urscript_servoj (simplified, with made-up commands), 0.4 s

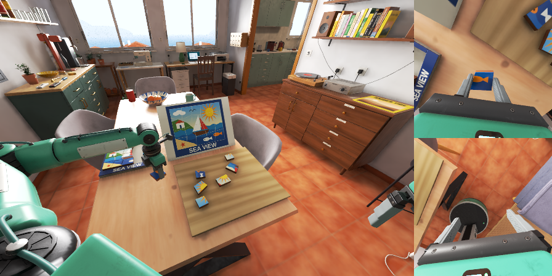R joints 101 65 -79 128 -73 103 -115, 424 -286 253, 0 0 -100, 0 -100 0, 110. L joints 62 80 -67 120 83 -88 17, 452 420 71, 0 0 -100, -39 -92 0, 46. Torso joints 531. Base. Camera 133 37 579, 74 34 -58, 41 -91 0
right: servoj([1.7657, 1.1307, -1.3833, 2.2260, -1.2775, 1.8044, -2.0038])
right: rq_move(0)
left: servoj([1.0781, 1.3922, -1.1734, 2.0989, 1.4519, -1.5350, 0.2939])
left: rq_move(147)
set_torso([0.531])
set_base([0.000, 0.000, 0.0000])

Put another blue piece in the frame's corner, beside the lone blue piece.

left: servoj([1.0540, 1.4229, -1.1447, 1.8517, 1.4716, -1.5119, 0.5559])
left: rq_move(178)
set_base([0.000, 0.000, 0.0003])
